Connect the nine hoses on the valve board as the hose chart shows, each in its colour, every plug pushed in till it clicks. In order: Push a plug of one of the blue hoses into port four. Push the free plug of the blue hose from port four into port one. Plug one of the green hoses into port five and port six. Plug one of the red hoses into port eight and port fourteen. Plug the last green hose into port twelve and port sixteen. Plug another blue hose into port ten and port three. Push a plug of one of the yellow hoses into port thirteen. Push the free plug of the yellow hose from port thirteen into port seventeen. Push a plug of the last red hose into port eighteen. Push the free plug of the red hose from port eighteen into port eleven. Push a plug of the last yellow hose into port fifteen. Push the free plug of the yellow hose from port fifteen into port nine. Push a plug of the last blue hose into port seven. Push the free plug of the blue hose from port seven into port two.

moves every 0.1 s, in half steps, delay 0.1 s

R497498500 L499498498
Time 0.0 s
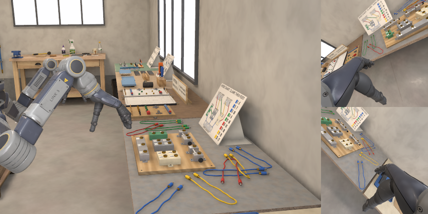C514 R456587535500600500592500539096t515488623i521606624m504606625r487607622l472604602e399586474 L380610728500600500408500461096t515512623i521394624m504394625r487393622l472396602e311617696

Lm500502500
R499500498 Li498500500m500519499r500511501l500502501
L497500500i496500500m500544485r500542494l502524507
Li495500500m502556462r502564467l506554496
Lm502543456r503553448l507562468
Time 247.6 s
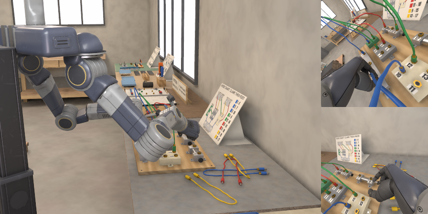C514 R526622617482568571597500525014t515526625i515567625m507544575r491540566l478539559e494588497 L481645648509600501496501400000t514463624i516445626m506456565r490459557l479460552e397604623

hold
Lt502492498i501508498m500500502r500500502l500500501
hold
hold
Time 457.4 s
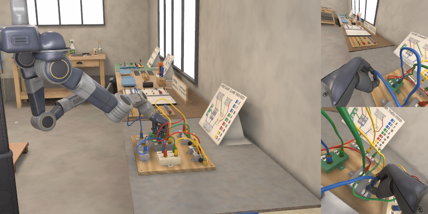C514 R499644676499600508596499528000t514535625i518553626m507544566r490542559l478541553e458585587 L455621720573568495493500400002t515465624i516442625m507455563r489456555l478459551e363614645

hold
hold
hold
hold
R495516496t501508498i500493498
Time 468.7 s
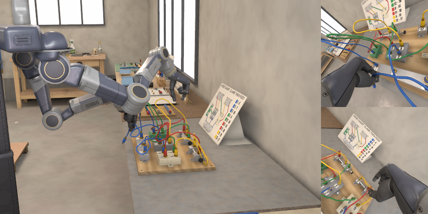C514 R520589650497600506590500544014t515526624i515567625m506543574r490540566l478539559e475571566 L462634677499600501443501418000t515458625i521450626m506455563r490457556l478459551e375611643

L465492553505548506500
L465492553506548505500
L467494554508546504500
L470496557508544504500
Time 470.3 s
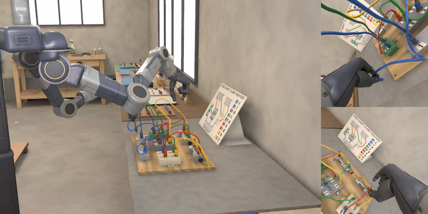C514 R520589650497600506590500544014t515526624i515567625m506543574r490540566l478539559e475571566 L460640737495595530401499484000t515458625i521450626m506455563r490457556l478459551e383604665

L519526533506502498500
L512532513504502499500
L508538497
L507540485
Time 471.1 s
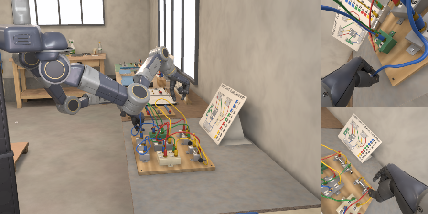C514 R520589650497600506590500544014t515526624i515567625m506543574r490540566l478539559e475571566 L466656740495594533401500486000t515458625i521450625m506455563r490457556l478459551e386601668

L500510493
hold
hold
L499498498
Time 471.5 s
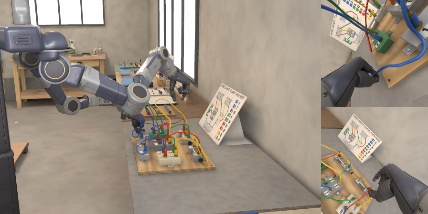C514 R520589650497600506590500544014t515526624i515567625m506543574r490540566l478539559e475571566 L466659739495594534401500486000t515458625i521450625m506455563r490457556l478459551e386601668

hold
Lt501487496i498513495m500500501
Lt501500499i497502499m500501505r500502503l500501501
Lt501513499i497487500m500499507r500503507l501502506
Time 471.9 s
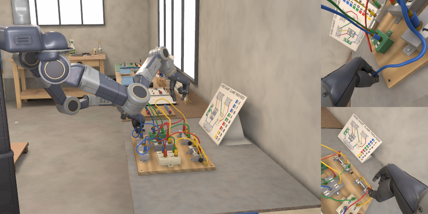C514 R520589650497600506590500544014t515526624i515567625m506543574r490540566l478539559e475571566 L466659739495594534401500486000t514459626i518450625m506455563r490457556l478459551e386601668

Lt502517499i498479501m500501510r500502509l501502508
Lr500501507
Li498489500m500500502r500500504
Lm500500501
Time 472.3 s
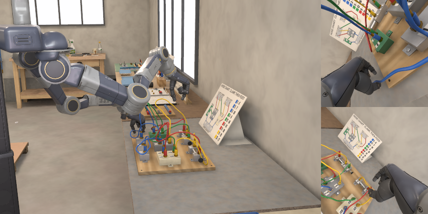C514 R520589650497600506590500544014t515526624i515567625m506543574r490540566l478539559e475571566 L466659739495594534401500486016t515475625i515431626m507456574r490460565l479461559e386601668

hold
hold
hold
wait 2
L498490494
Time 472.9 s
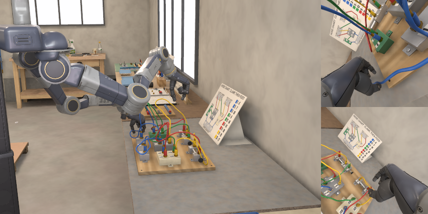C514 R520589650497600506590500544014t515526624i515567625m506543574r490540566l478539559e475571566 L466659739495594534401500486018t515477625i515430626m507456574r490460566l479461559e386601668

L499474488
L499456486
L499444486
L501438487
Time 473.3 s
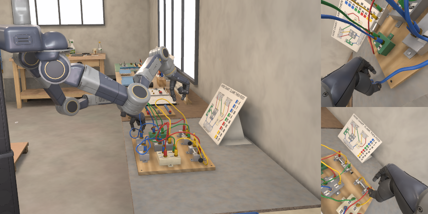C514 R520589650497600506590500544014t515526624i515567625m506543574r490540566l478539559e475571566 L467655737495594534401500486018t515477625i515430626m507456574r490460566l479461559e385602666

L500436493
R497496490500498500500 L495446496504504499500t500495499i501505499
R492488476500492497500e505500476 L487462499512510499500t500490498i501510498m500500498r500500498l500500499
R487482452502486496500 L475466503519520499500t500495499i501505499m499500500r500500499l500501500
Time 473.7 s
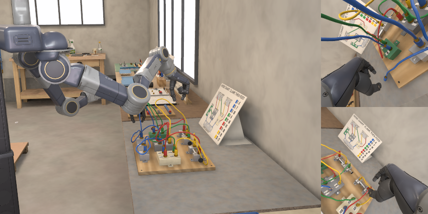C514 R520589649497600506589500545014t515526624i515567625m506543574r490540566l478539559e475571566 L467640735496594535401501487017t515476625i515431626m507456574r490460566l479461559e385603665

R482478421501482494500 L463454507528530497500t500493498i500507498m500500498r500500498l500500499
R477482401501478494500 L462452508531530495500t499504501i499496501m500500502r500500501l500500501
R474488390501478494500 L469464505524522495500m500500501
R477498391501478494500e468536409 L482478503513512498500
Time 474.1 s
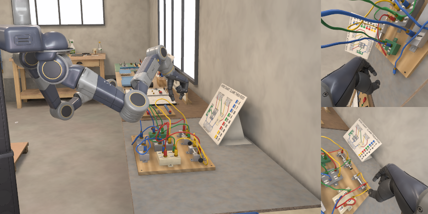C514 R517585634501600507583496556014t515526624i515567625m506543574r490540566l478539559e474576551 L460631738507585552400504507006t515468623i516439624m506456573r490460565l479461559e378607663

R479508397499478496500 L492490503504506499500
R480512415500482497500 Li500499500
R485512442500488497500
R491508467499492498500 L497500500
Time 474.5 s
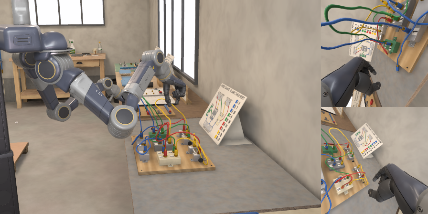C514 R512586612504600508573492568014t515526624i515567625m506543574r490540566l478539559e465585533 L459628738511582556401505513013t515473624i515434625m506456574r490460566l479461560e376608663

hold
hold
R498500501
hold
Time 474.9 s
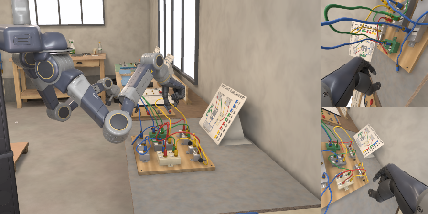C514 R511588608504600508570492571014t515526624i515567625m506543574r490540566l478539559e463587531 L458628738511582556401505513014t514474624i515434625m506456574r490460566l479461560e376608663

B503501500
B512503500
B525505499
B536507498
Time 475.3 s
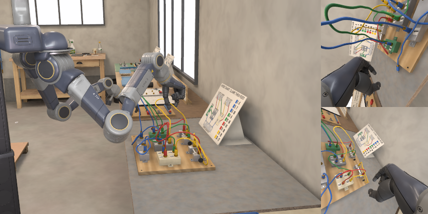C514 R512587609504600508570491571014t515526624i515567625m506543574r490540566l478539559e464587532 L459628739511582556401505513014t514474624i515434625m506456574r490460566l479461560e377608665

B541508498
R505504506 B541509499
B536508499
R490494493502500499500 B526506499
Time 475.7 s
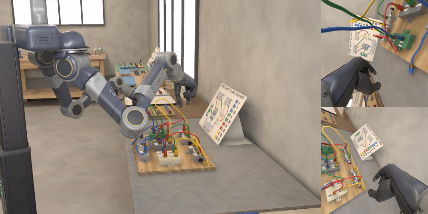C514 R526588621504600507571492570014t515526624i515567625m506543574r490540566l478539559e477586544 L474629752511582556401504513014t514474624i515434625m506456574r490460566l479461560e390608677

R487492489 B513503499
hold
R491494492
hold
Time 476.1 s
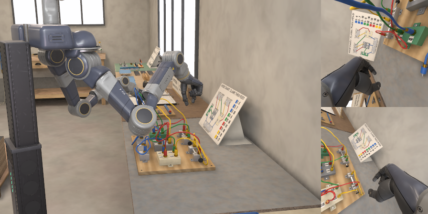C514 R531588626504600508571492570014t515526624i515567625m506543574r490540566l478539559e481587548 L479629757511582556401504514014t514474624i515434625m506456574r490460566l479461560e395608681

hold
hold
hold
hold
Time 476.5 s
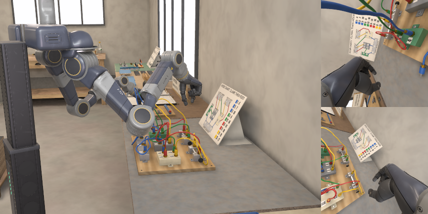C514 R531588625504600508571492570014t515526624i515567625m506543574r490540566l478539559e481587549 L479628756511582556401504514014t514474624i515434625m506456574r490460566l479461560e395608682

hold
hold
L496496498
L498482497498496501500
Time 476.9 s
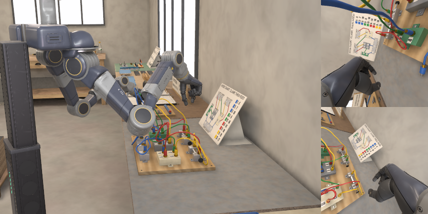C514 R530587625504600508571491570014t515526624i515567625m506543574r490540566l478539559e481587549 L479628756512582556401505514014t514474624i515434625m506456574r490460566l479461560e395608682

L496464491496490501500
L490450473491480502500
L482452456488470504500
L479486444485466503500
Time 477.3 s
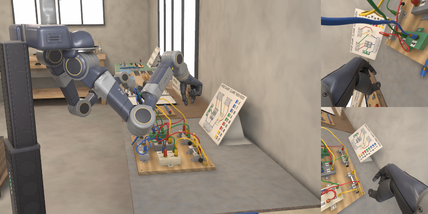C514 R531588626504600508571492570014t515526624i515567625m506543574r490540566l478539559e481587549 L478622753506584554400504505014t514474624i515434625m506456574r490460566l479461560e397608681

L476530441484466502500
L480572453487470502500
L486598468491478502500
L491608482493486500500
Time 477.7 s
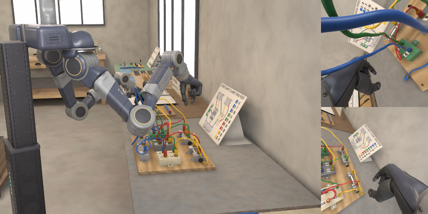C514 R530588625504600508571492570014t515526624i515567625m506543574r490540566l478539559e481587549 L473624742494589545401502483014t514474624i515434625m506456574r490460566l479461560e394610674

L493602490496492501500
L494576495
L496548495
L499522498
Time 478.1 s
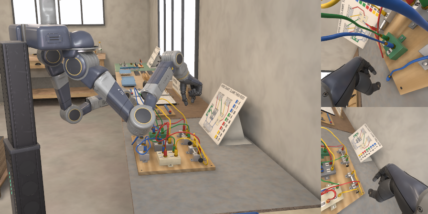C514 R531588626504600508571492570014t515526624i515567625m506543574r490540566l478539559e481587549 L471648738488591540404499473014t514474624i515434625m506456574r490460566l479461560e388613670

hold
hold
hold
L497516500499500498500
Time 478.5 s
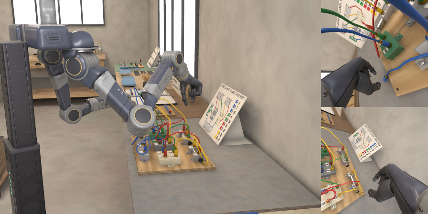C514 R531588625504600508571492570014t515526624i515567625m506543574r490540566l478539559e481587549 L471651738488591541404500473014t514474624i515434625m506456574r490460566l479461560e388613670

L497532500
L497540500
L500538500
L499530498
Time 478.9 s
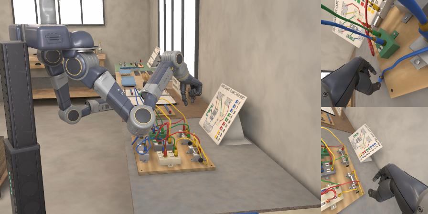C514 R531588626504600508571492570014t515526624i515567625m506543574r490540566l478539559e481587549 L471659738489591540404500473014t514474624i515434625m506456574r490460566l479461560e387613669

L497522500
L497512500
hold
hold
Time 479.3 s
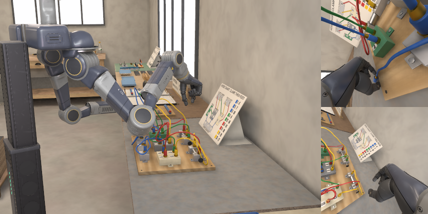C514 R531588625504600508571492570014t515526624i515567625m506543574r490540566l478539559e481587549 L471663738489591540404500473014t514474624i515434625m506456574r490460566l479461560e387613669

Lt501496500i500504500
Lt500495500i500505500
Li500505500
Lt500496500i500505500
Lt500496500i500505500
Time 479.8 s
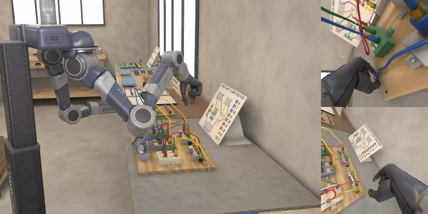C514 R531588626504600508571492570014t515526624i515567625m506543574r490540566l478539559e481587549 L471663738489591540404500473007t515469624i515438625m506456574r490460566l479461560e387613669

Lt500496500i500505500
Lt500499499i500503499
Lt501494498i501507497m500500499r500500499l500500499
Lt501489496i502511495m500500497r500500497l501500497
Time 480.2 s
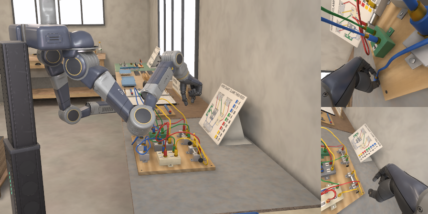C514 R531588625504600508571492570014t515526624i515567625m506543574r490540566l478539559e481587549 L471663738489591540404500473004t515468624i516441626m506456574r490460566l479461560e387613669

Lt502487496i502512496
Lm500500497r500500497
Lm500500497r500500497l501500497
Lm500500497
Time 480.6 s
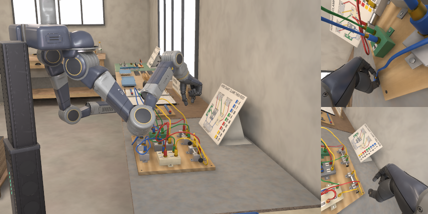C514 R531588626504600508571492570014t515526624i515567625m506543574r490540566l478539559e481587549 L471663738489591540404500473003t515467624i516442625m506456571r490460563l479461557e387613669

Lm500500497r500500497
Lm500500497r500500497l500500498
hold
Lm500500497r500499497l500499498
Lt501491497i501508497m500500498r500499499
Lt500497499i500503499m500500501r500500501l500500501
Lt500501500i500499500
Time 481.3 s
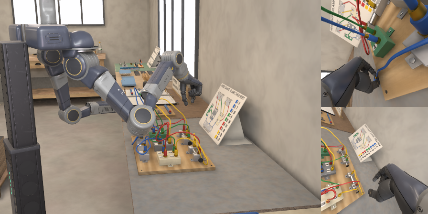C514 R531588626504600508571492570014t515526624i515567625m506543574r490540566l478539559e481587549 L471663738489591540404500473004t515467624i516442625m506456566r490460558l479460553e387613669

Lt500502500i500498500
Lt500503500i499497500
Lt500503500i499497500
hold
Li500496500m500500502r500500502l500500502
Lr500500504l500500504
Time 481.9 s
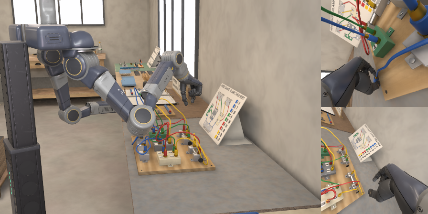C514 R531588625504600508571492570014t515526624i515567625m506543574r490540566l478539559e481587549 L471663738489591540404500473009t515471624i515438625m506456567r491460559l479461554e387613669

Lm500500502
Lm500500502r499499503l500500504
L497496500m500500502r500500502l500500502
L498494501t500497500i500504500m500501505r500500503
